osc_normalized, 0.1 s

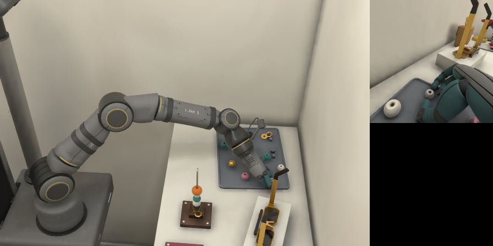R 671 69 825, 60 5 -80, 15 -99 6, 14, tips 14 20 91, 14 58 92, 5 36 62. Base. Camera 489 -868 1824, -6 76 -65, 100 7 0

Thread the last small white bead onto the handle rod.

[0.003, -0.001, 0.002, 0.000, 0.000, 0.000, 0.94, 0.000, 0.013, 0.000, 0.000, 0.000, 0.000, 0.000, 0.000, 0.000, 0.000, 0.000, 0.000]
